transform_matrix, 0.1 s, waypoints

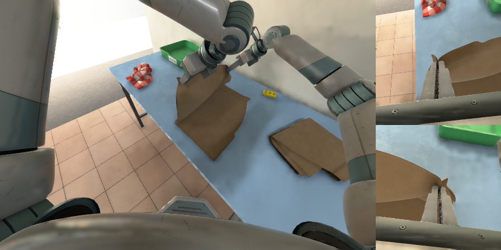R 841 -167 158, 45 45 -77, 71 -70 0, 4. L 570 58 249, 45 46 -76, 72 -70 0, 3. Base. Head 5 52. Camera 131 5 533, 61 6 -79, 9 -100 0
right matrix: 0.537 0.713 0.450 0.841 0.550 -0.701 0.455 -0.167 0.640 0.003 -0.768 0.158; gripper: 0.004
left matrix: 0.533 0.716 0.451 0.570 0.547 -0.698 0.462 0.058 0.646 0.000 -0.764 0.249; gripper: 0.003
base: 0.000 0.000 0.000
head: 0.089 0.909

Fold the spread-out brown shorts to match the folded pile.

right matrix: 0.543 0.712 0.445 0.831 0.550 -0.702 0.453 -0.176 0.635 -0.001 -0.773 0.145; gripper: 0.002
left matrix: 0.542 0.712 0.446 0.553 0.551 -0.702 0.451 0.041 0.634 0.001 -0.773 0.226; gripper: 0.000
head: 0.098 0.907
